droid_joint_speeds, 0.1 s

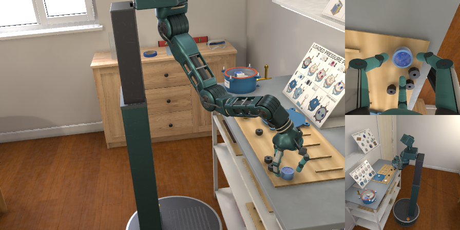R joints 60 38 70 23 -75 144, 389 -459 38, 0 0 -100, -92 40 1, 73, tips 0 -45 152, 39 22 153, -39 22 153. Torso joints 696. Base. Camera -83 -1428 782, 8 89 -45, 99 -13 -8

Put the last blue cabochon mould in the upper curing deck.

[0.00, 0.00, 0.00, 0.00, 0.00, 0.00, 0.50, 0.000, 0.000, 0.000, 0.000, 0.000, 0.000, 0.000, 0.000, 0.000, 0.000, 0.000, 0.000, 0.00]
